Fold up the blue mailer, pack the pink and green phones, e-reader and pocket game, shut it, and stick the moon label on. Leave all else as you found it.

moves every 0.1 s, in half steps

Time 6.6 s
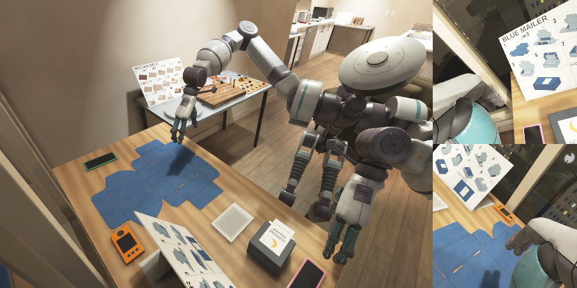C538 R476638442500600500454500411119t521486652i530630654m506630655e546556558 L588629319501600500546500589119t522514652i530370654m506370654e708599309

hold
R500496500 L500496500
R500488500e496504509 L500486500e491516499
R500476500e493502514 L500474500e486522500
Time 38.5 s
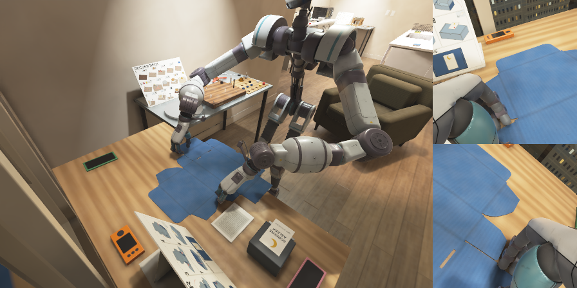C538 R467683467514596524434527430030t522533653i530583655m506583654e482628587 L522683393487594531569486571030t521467653i530417655m506417654e662624406

R514514515
hold
hold
hold
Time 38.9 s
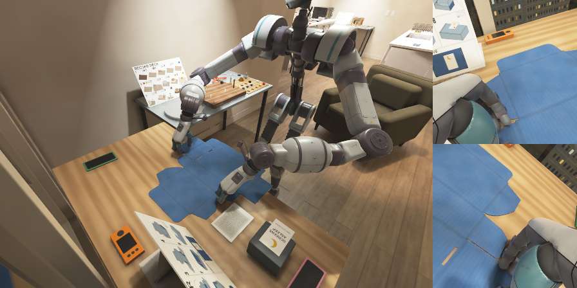C538 R468683468513596524434527430031t522533653i530584655m506583654e482628589 L522683393487594531569486571030t521467653i530417655m506417654e662624406

R502474504t500498500i500503501m500502500 L497466501t500502500i500498500m500497501
R502442504t500495500i500507501m500505500 L497434501t500505500i500495500m500493501
R500442500t500492500i500509500m500508500 L498438499t500508500i500492500m500491500
Rt500490500i500509499m500510500 L502476501t500510500i500490500m500491499
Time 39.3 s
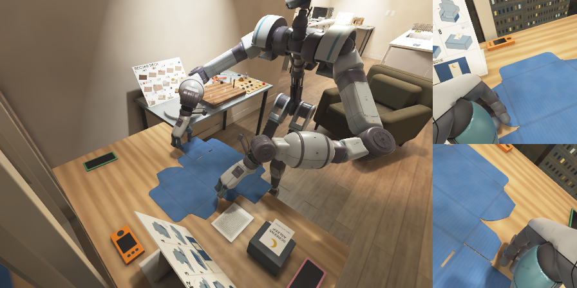C538 R468674469514596525434528430041t521528653i530590655m506588654e480625588 L521673393487594531569486571040t521472654i530412655m506410655e662621404

R502500501t500489500i500509499m500511500 Lt500511500i500489500m500491499
R498500499500500500500t500489500i500509500m500511500 Lt500511500i500489500m500490500
Rt500489500i500510500m500511500 Lt500511500i500489500m500490500
Rm500507500 Lt500510500i500490500m500490500
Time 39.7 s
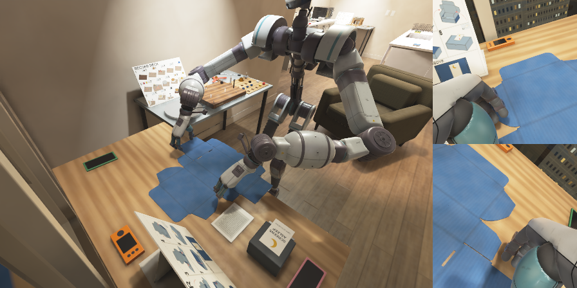C538 R469674469514596525434528430067t521515653i530602655m506602655e480625588 L521673393488594532569485570067t521485654i530398655m506398655e662621404

Li500494500m500494500
Ri500501500 L501502498
L501502498
R499502502
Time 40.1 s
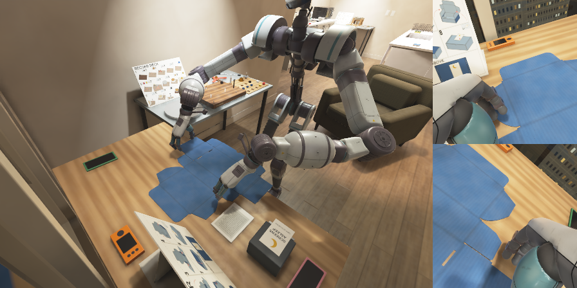C538 R469674469514596525434528430075t521511653i530606655m506606655e480625588 L521673393488594532569485570079t521491654i530392655m506392655e662621404

hold
hold
B496500500
B484500500
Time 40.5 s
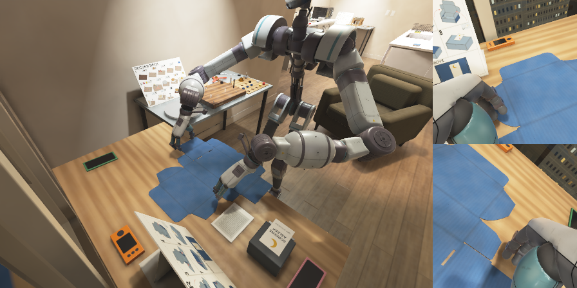C538 R469675469514596525434528430075t521510653i530606655m506606655e481625589 L522673393488594532569485570079t521492654i530392655m506392655e663621405

B469499501
B461499501
B464499501
R503496502 B478499500
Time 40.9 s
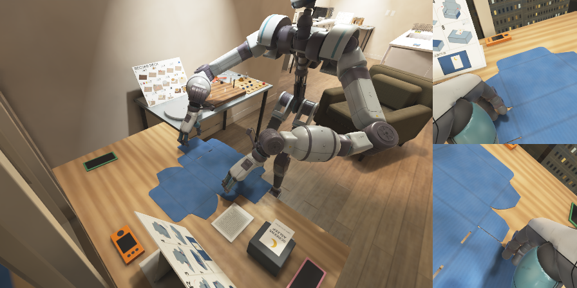C538 R479673480514596525434528430075t521510653i530606655m506606655e490625598 L532672404487594532569486571079t521492654i530392655m506392655e673621415

hold
hold
hold
hold
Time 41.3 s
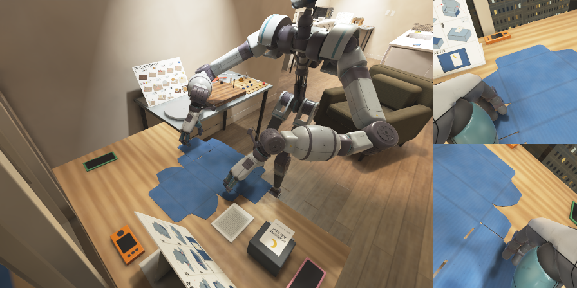C538 R479675480514596525434528430075t521510653i530606655m506606655e491625600 L532674404488594532569485571079t521492654i530392655m506392655e674621416

hold
hold
hold
hold
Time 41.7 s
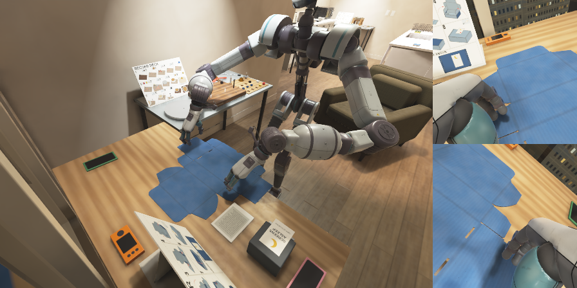C538 R480674481514596525434528430075t521510653i530606655m506606655e491625600 L533673405488594532569485571079t521492654i530392655m506392655e674621416

hold
hold
R461492468484506484500 L501494537486500513500
R419490434467512467500 L500492573473500528500
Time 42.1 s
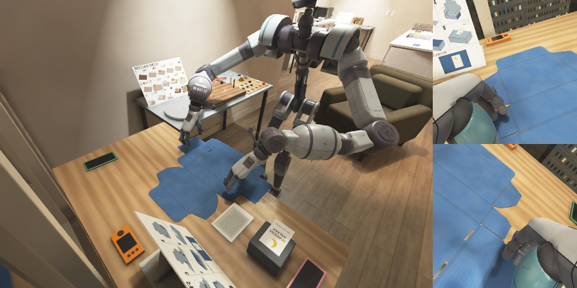C538 R477674478518596521434528430075t521510653i530606655m506606655e491626599 L533673407485595529570490571079t521492654i530392655m506392655e675622417

R396490418460516460500 L500494592469500534500
R399492418460518460500 L498492591469500534500
R400490416458518459500 L498492591469500534500
R402492417457518460500 L497494588469500534500
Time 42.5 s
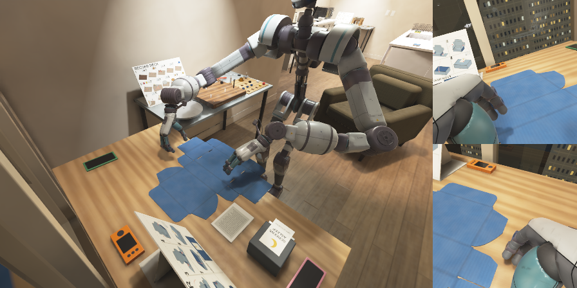C538 R457671459547588491435528430075t521510653i530606655m506606655e493628588 L532671424462592507568523570079t521492654i530392655m506392655e686633426

R408498419459518464500 L497502581471500531500e529570567
R417508423464516468500 L498512569476500527500e523564565
R449526443476512479500 L499524543485500519500
R486544468488508492500 L500536517
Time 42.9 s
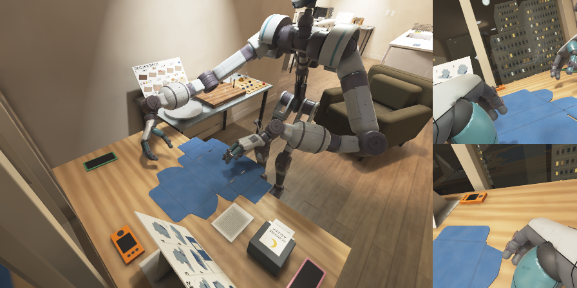C538 R442672443564569467435527429075t521510653i530606655m506606655e496628568 L531672437446584492561546564079t521492654i530392655m506392655e691646438

R504534488496504499500 L499524504
R502514497
L501500503
hold
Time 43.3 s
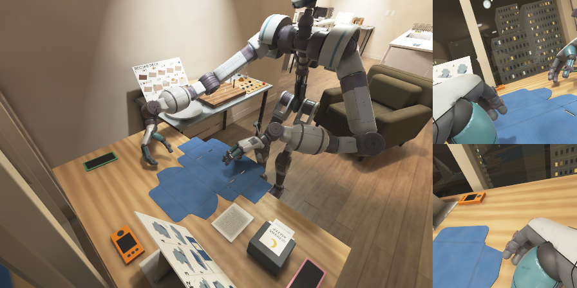C538 R442676442564568464434526430075t521510653i530606655m506606655e498629567 L531675438445583491561547564079t521492654i530392655m506392655e692648440

hold
R501500498
R501498498
R499498497
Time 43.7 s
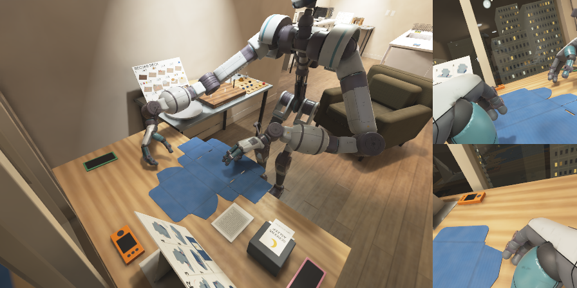C538 R442676441564568464433526430075t521510653i530606655m506606655e498630567 L531675438445583492561547564079t521492654i530392655m506392655e692648440

hold
hold
hold
Re493492507
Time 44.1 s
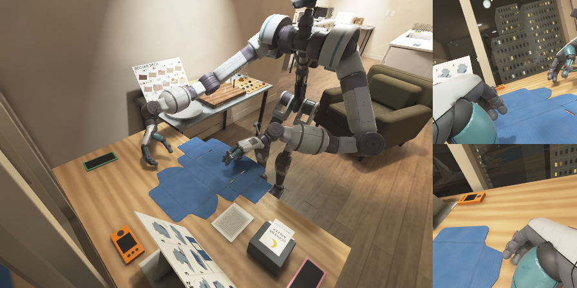C538 R442676441564568464433526430075t521510653i530606655m506606655e498629566 L531676438445583492561547564079t521492654i530392655m506392655e692648440

Re483480515
Re475472519
R500500500e476470517
Re477468516
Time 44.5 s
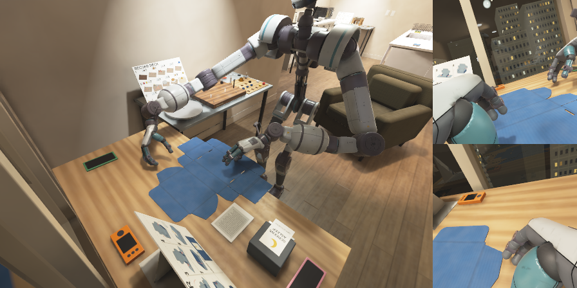C538 R442676441564568465433526430075t521510653i530606655m506606655e493624570 L531675438445583492561547564079t521492654i530392655m506392655e692648440

Re478466514
Re478466514
Re480468511
Re480466508
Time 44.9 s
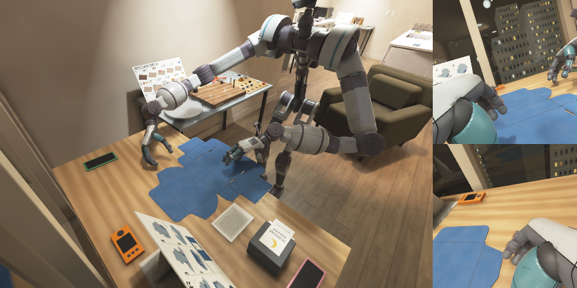C538 R442676441564568464433526430075t521510653i530606655m506606655e489617572 L531676438445583492561547564079t521492654i530392655m506392655e692648440

Re484470506
hold
hold
hold
R508506496 L499512497
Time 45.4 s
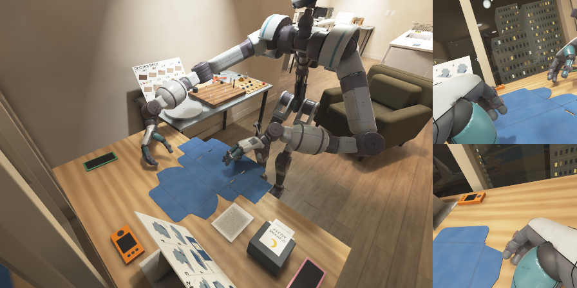C538 R442676441564568464433526430075t521510653i530606655m506606655e487614573 L531675438445583492561547564079t521492654i530392655m506392655e692648440

R515512493 L499522497500502500500
R512510494 L501522498
R504502498500502500500 L501514498
L498514499t499501500
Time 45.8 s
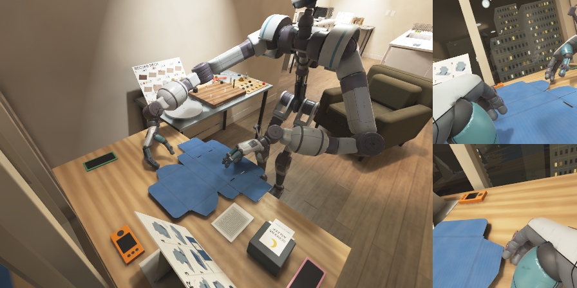C538 R444677440564568464433526430075t521510653i530606655m506606655e487615573 L531679437445583492561547564079t522491654i530392655m506392655e692649441

L498512499
L498508499t499502499
hold
hold
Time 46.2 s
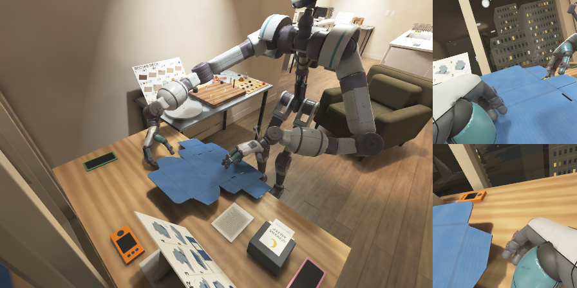C538 R444678440563568464433526431075t521510653i530606655m506606655e487615573 L530680437445583492561547564079t522491653i530392655m506392655e692649442

L500502500t499502500
hold
hold
Lt499503500
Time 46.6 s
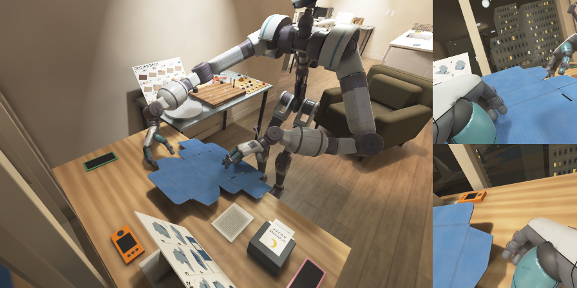C538 R444678440564568464433526431075t521510653i530606655m506606655e487615573 L530680437445583492561547564079t522491653i530392655m506392655e692649442

R497502501
hold
Lt499503500
R500500500
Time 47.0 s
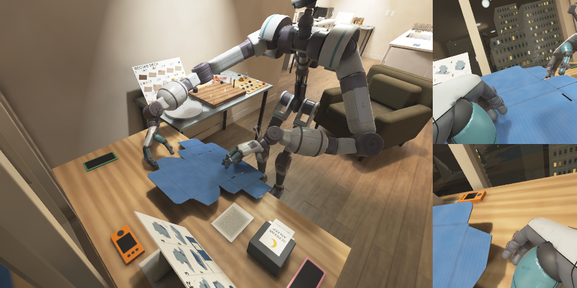C538 R444678440564568464433526431075t521510653i530606655m506606655e487615573 L530680437445583492561547564079t522492653i530392655m506392655e692649442

hold
R506500495501500496500
R515498481501502488500
R522498472500504486500
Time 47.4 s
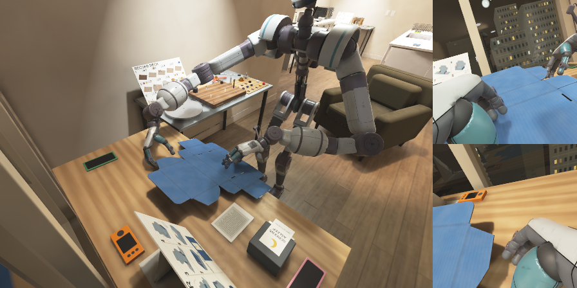C538 R446677439566566464434528431075t521510653i530606655m506606655e488615571 L530680438445583492561547564080t521492653i530392655m506392655e692649442

R524498468501504484500
R523500474502502487500 L498504496503500495500
R516500484500502490500 L495506494515500486500e478474465
R511500491500502493500 L492504490522500479500e467462453
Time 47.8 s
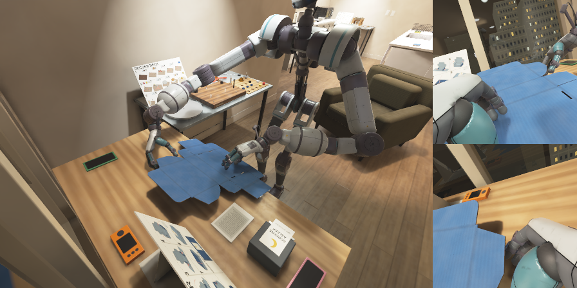C538 R450677433571559462435535432075t521510653i530606655m506606655e490616566 L530681437449586496563541566080t521493653i530392655m506392655e690647439

R507502493502502494500 L491504489524500475500e464460453
R507500493500502493500 L490504493524500475500e460466460
R509502494500502493500 L490500498523500477500e459470464
R510502492499502494500 L489496502522500479500t500499500e458474469
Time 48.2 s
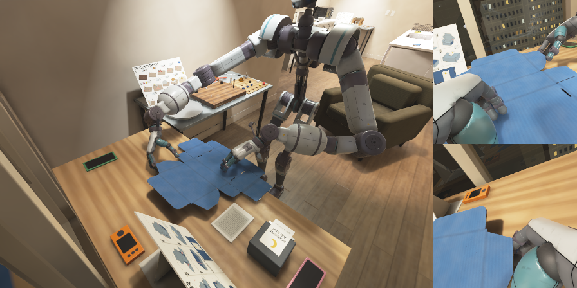C538 R452677432573556462436538433075t521510653i530606655m506606655e490617565 L529682436462592510568521571082t521494653i530392655m506392655e682640431

R511498491501502496500 L487494501522500479500
R511500491502502494500i500499500 L489496502523500477500t500498500
R511500491500500493500 L489498502525500478500
R507502493 L491498503519500484500
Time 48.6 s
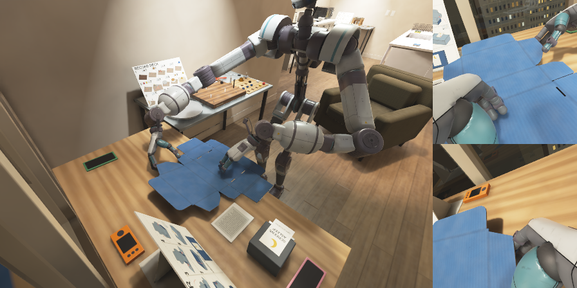C538 R454677430576552461437542435075t521510653i530606655m506606655e491617563 L527681438478594527569495572080t521493653i530392655m506392654e673636426

L494500501508502491500
R500498500500500500500
R502498501i500498500
hold
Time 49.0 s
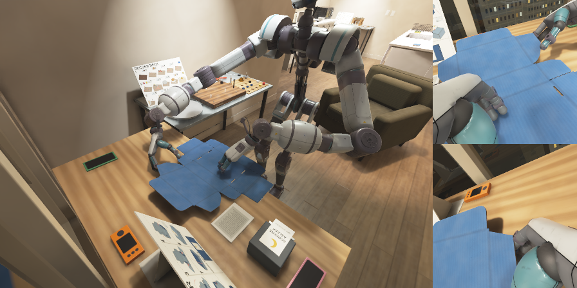C538 R455677430576552461438542434075t521510653i530606655m506606655e491617562 L527681438482594530569490572080t521492653i530392655m506392654e670635425

hold
L500506500
Ri501499500 L500510500m500499500
L500514500m500498501
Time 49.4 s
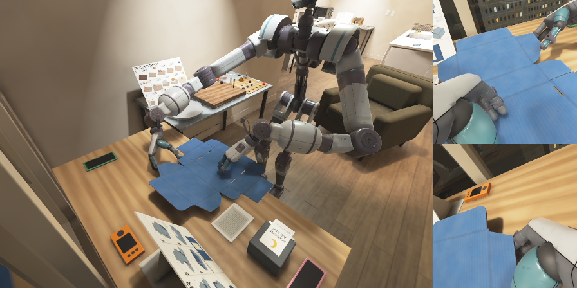C538 R455677430576552461438543435075t521510653i530605654m506606655e491617563 L527681438482594530569491572080t521492653i530392655m506393654e670635425

L500516500
L500514500503500499500
L500516500
L499518502
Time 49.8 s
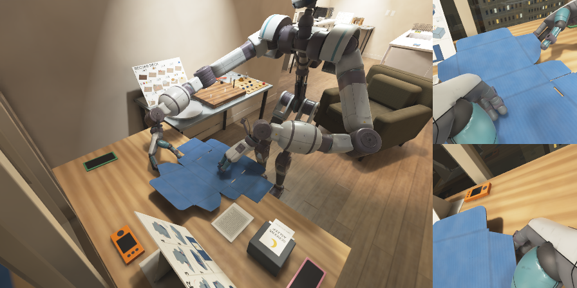C538 R455677430576552461438542434075t521510653i530605654m506606655e491617562 L526682437481594529569491572079t521492653i530392655m506394653e671635426

L501518503m499496502
hold
Lm499495502
Ri500500501 Lm499495502
R502494497501500498500 Lm499494503
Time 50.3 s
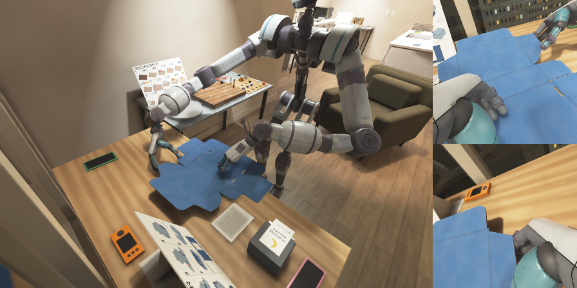C538 R455677430576552461438542434075t521510653i530606655m506606655e491617563 L527682438481594529569492572079t521492653i530392655m506394653e671636426

R516472494505502493500e489484509 L502520501m498494503
R530452489506504487500i500499500e484476516
R537442485507502486500 L501520503505500496500m498493503
R540446488506500487500 Lm499492502
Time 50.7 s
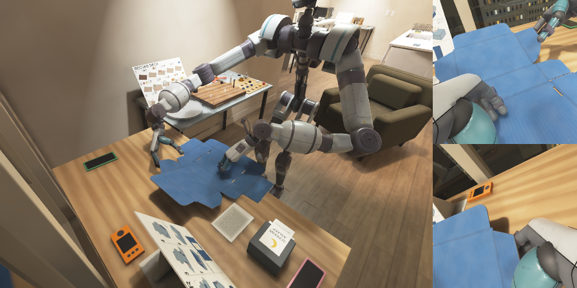C538 R460668429579547461439550438076t521510653i529608655m506606655e489614565 L526682438481594528569493572079t521492653i530392655m505393654e671636426

R541446504503494492500i501497500
R542452520501488496500i501496499
R541454528499486497500 Lm499493503
R542464531497486501500i500496500 Lm499493503
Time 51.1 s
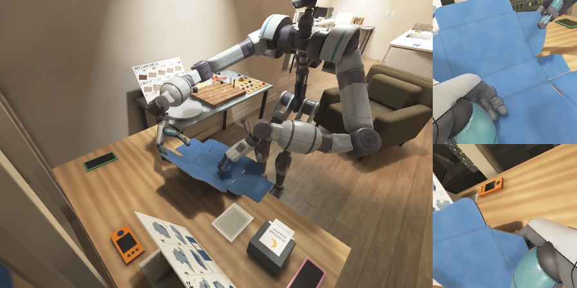C538 R469657432582545466444553436075t521510653i530606654m506606655e486611572 L527682438481594528569493572080t521492653i530392655m506392654e671636426

R540494537490486508500e492506558 Lm499493503
R541522543484486513500 Lm499492502
R539534549480486515500
R536536547479486517500i500496500
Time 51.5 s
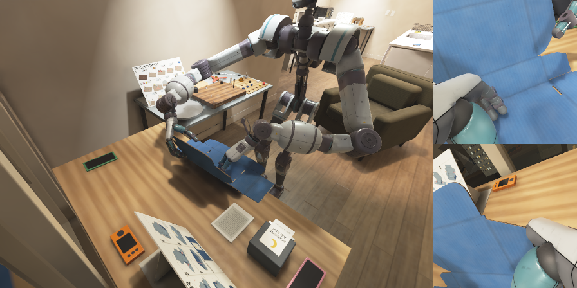C538 R478659441581549469446541426076t521510653i530606654m506606655e485614586 L527681438481594528569493572080t521492653i530392655m506392654e671636426

R530544540477488518500
R524552531476488517500
R521556529473486518500
R519556525472488519500
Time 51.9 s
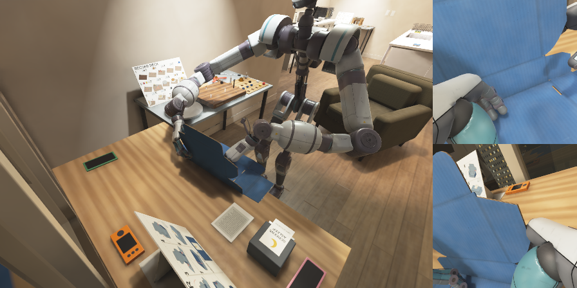C538 R483668448576555466449519416075t521510653i530606654m506606655e490623597 L527681438481594528569493572080t521492653i530392655m506392654e671636426

R516548519470494518500e532546539 Lm500492502
R515538513471500517500i499495500e534546538
R514530507470504516500e540552537
R517528504470508516500e548560533 L499520502
